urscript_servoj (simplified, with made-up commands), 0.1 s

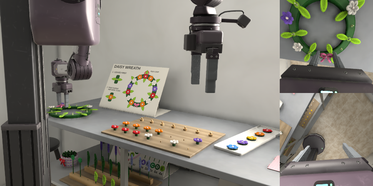R joints -31 120 23 122 -66 16 139, 392 -327 331, 0 0 -100, 0 -100 0, 110. L joints -5 9 119 79 -31 -90 -35, -98 615 67, 1 0 -100, 80 -60 0, 43. Torso joints 850. Base. Camera 185 -999 434, 9 98 -18, 100 -9 1
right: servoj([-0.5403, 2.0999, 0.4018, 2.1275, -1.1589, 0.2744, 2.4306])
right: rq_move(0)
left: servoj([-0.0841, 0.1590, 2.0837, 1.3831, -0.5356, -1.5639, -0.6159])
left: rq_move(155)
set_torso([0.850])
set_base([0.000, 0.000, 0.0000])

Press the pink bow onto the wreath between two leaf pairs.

right: servoj([-0.5415, 2.1009, 0.4023, 2.1263, -1.1583, 0.2748, 2.4306])
left: servoj([-0.1077, 0.1710, 2.1237, 1.3579, -0.5447, -1.5572, -0.6446])
left: rq_move(178)
